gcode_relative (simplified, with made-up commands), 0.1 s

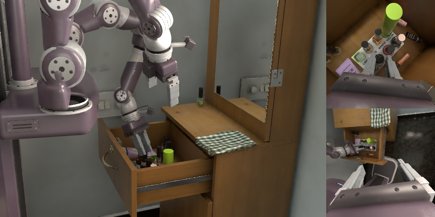R 322 -124 943, 16 36 -92, 39 -88 -28, 94. L 331 192 612, 32 -34 -88, -72 -70 0, 30. Base. Camera 79 -1214 1299, 21 92 -34, 98 -21 2

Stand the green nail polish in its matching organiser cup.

T2 G91 G1 X4.3 Y3.6 Z21.1 A0.0 B0.0 C0.0 S39.5
